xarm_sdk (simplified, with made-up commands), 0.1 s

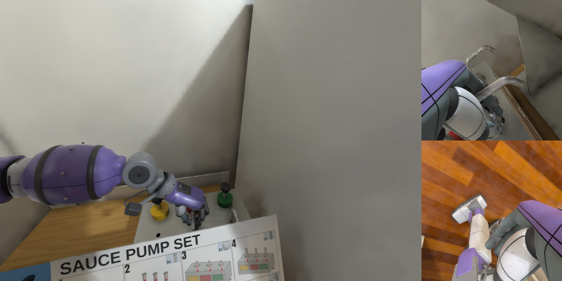R -29 -214 472, 75 43 -50, -60 12 -79, 30, tips 15 25 124, 21 69 125, 4 69 126, -12 70 122. L 428 118 934, 2 -4 -100, -30 95 -4, 7, tips 14 -34 124, 23 -54 125, 7 -59 125, -10 -43 56. Base. Camera 180 18 1331, 88 17 -45, 20 -98 0
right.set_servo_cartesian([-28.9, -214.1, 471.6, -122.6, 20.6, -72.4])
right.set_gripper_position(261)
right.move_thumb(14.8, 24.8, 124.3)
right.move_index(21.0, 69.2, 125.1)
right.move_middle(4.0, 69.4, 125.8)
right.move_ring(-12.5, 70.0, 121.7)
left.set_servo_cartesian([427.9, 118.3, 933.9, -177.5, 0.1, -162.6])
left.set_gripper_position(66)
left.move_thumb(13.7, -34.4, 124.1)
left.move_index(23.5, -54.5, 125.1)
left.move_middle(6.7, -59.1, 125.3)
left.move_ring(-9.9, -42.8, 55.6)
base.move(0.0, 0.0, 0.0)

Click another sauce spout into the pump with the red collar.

right.set_servo_cartesian([-28.6, -214.2, 471.4, -122.6, 20.6, -72.4])
right.set_gripper_position(262)
right.move_thumb(14.6, 24.5, 124.3)
right.move_index(21.0, 69.1, 124.8)
right.move_ring(-12.5, 70.3, 121.8)
left.set_servo_cartesian([427.6, 118.5, 934.2, -177.7, -0.1, -162.6])
left.set_gripper_position(0)
left.move_thumb(20.1, -60.6, 113.9)
left.move_index(21.1, -43.3, 120.0)
left.move_middle(5.3, -43.0, 117.1)
